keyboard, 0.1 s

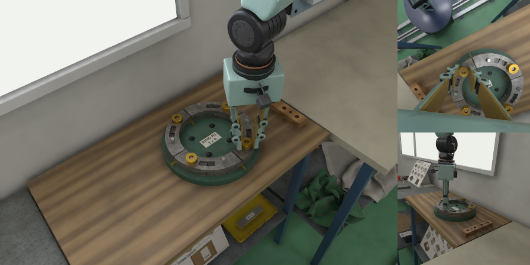R 96 681 580, 0 100 0, -100 0 -9, 31. Base. Camera 1585, -4 74 67, 100 5 0

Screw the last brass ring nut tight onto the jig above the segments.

> a1 e9 x31
